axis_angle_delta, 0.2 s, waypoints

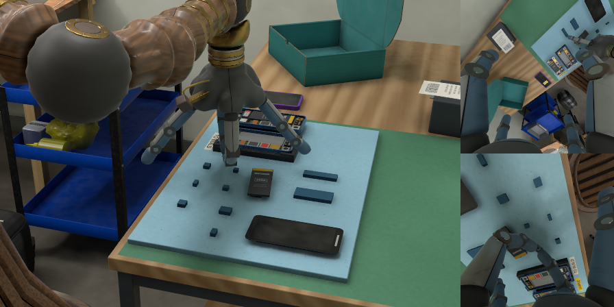R 565 6 48, 2 0 -100, -33 94 0, 9, tips 0 -14 163, 140 0 162, 0 15 164, -137 0 165. L 739 284 449, 0 0 -100, 0 -100 0, 195, tips 0 110 179, 110 0 179, 0 -110 179, -110 0 179. Camera 794 -1040 629, -19 86 -47, 98 22 1

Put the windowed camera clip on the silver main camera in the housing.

right position: 3.8 4.4 -0.2; rotation: 0.00 0.01 -1.00 9.5; gripper: 0.6; thumb: 0.0 0.1 -0.1; index: 0.0 0.0 0.0; middle: 0.0 -0.2 -0.1; ring: -0.5 0.0 -0.5
left position: 0.0 0.0 0.0; rotation: -0.23 0.84 -0.48 0.1
